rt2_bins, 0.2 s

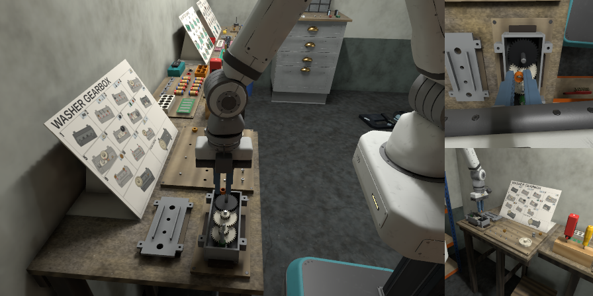R 500 137 100, 1 -1 -100, -99 -16 -1, 12. Base. Camera 429 581 517, 13 -81 -57, -99 -17 1

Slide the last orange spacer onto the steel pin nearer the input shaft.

0 122 157 120 129 128 117 235 128 128 128
